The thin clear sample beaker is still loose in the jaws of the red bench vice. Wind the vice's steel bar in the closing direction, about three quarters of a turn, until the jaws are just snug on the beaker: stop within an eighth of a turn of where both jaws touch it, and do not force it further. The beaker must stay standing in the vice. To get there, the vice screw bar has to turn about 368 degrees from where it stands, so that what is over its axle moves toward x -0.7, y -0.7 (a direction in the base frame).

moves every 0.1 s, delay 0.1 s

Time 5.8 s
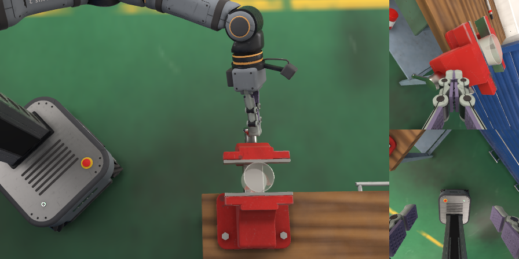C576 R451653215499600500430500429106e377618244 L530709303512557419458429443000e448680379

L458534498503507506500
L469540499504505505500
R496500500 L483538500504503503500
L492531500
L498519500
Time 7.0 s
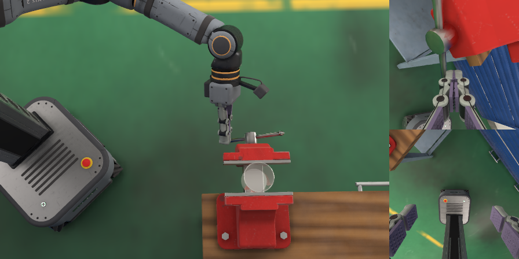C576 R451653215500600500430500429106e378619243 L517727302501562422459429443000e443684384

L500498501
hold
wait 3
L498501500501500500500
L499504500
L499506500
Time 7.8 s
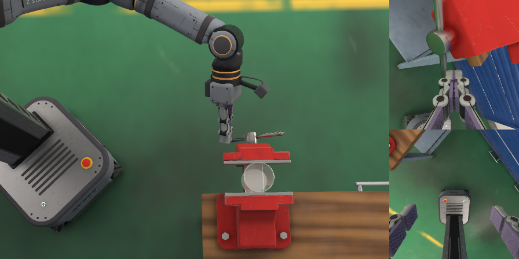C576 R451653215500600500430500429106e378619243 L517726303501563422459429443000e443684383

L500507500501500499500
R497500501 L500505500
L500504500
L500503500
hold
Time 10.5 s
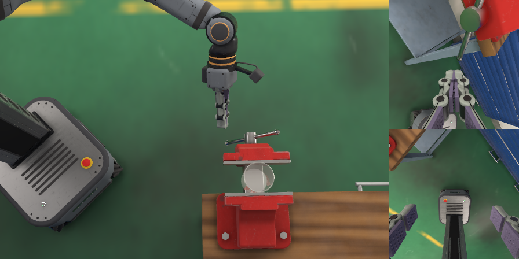C576 R451653215500600500430500429106e378619243 L516732314502564423459431441000e442677390

L496498500
hold
hold
hold
L498498502500501500540
L497494509500505500540
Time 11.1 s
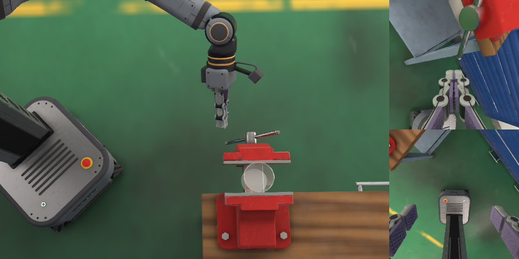C576 R451653215500600500430500429106e378619243 L515732314502564423459431441000e441676391

L497489515500510500540
L497482519500516499540
L496476518500520500540
L495469516500521500540
L495463514500521500540
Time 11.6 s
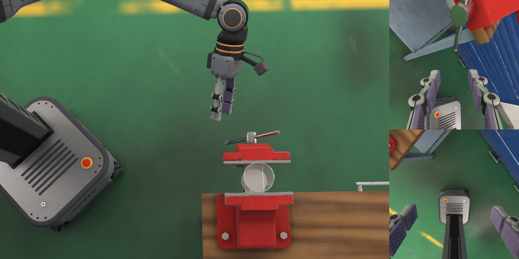C576 R451653215500600500430500429106e378618243 L515726320488564424448431450052e444677388

L495458513500518500540
L495457512500514500533
L496463509500509500500
L496471506
L497482503
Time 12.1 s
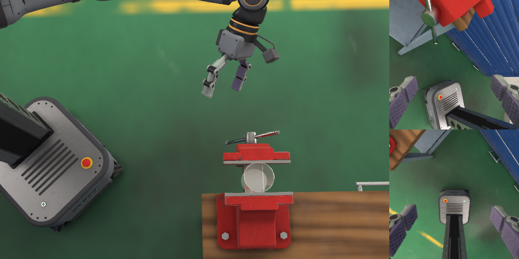C576 R451653215500600500430500429106e378618243 L514709325471564429438431463106e450675380

L497491501500501500500
hold
hold
hold
hold
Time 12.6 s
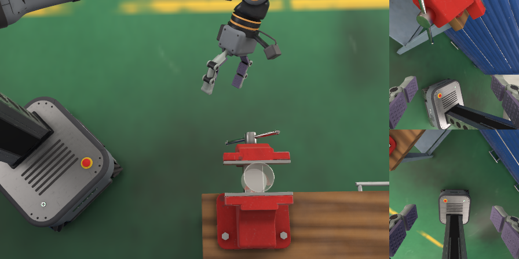C576 R451653215500600500430500429106e378618243 L514707326471564429438431464106e450675380

hold
hold
hold
hold
hold
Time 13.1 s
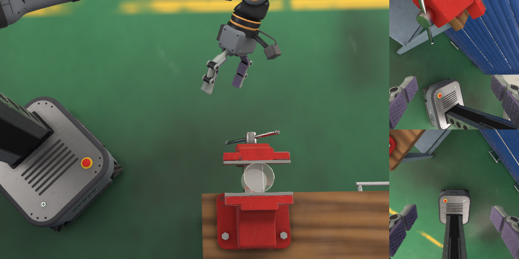C576 R451653215500600500430500429106e378618243 L514707326471564429438431464106e450675380

hold
hold
hold
hold
hold
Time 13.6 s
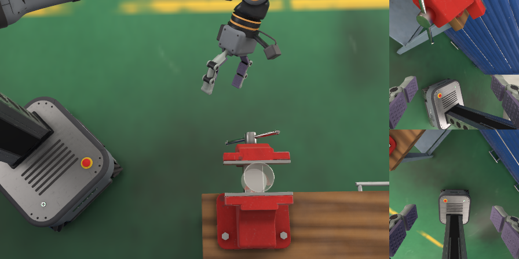C576 R451653215500600500430500429106e378618243 L514707326471564429438431464106e450675380

done
